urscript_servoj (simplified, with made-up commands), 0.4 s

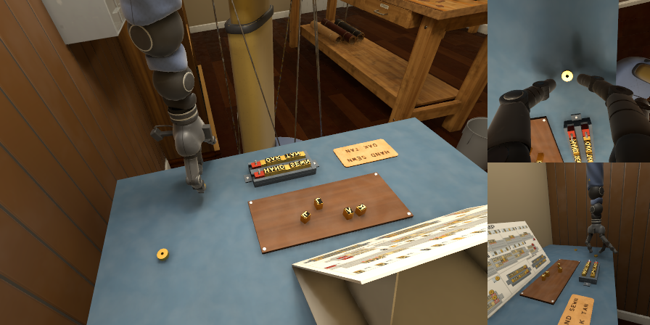R joints -7 109 -92 112 8 -3 -21, 25 -795 52, 0 1 -100, -35 94 1, 88, tips 0 -35 180, 15 24 179, -15 125 156. Torso joints 885. Base. Camera 353 -1179 528, -34 65 -68, 92 38 -10
servoj([-0.1171, 1.9026, -1.6013, 1.9508, 0.1464, -0.0458, -0.3705])
rq_move(108)
set_thumb([0.000, -0.035, 0.180])
set_index([0.015, 0.024, 0.179])
set_middle([-0.015, 0.125, 0.156])
set_torso([0.885])
set_base([0.000, 0.000, 0.0000])

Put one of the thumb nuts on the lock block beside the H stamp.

servoj([-0.1173, 1.8922, -1.5998, 1.9455, 0.1438, -0.0556, -0.3688])
set_middle([-0.015, 0.127, 0.155])
set_base([0.000, 0.000, -0.0005])
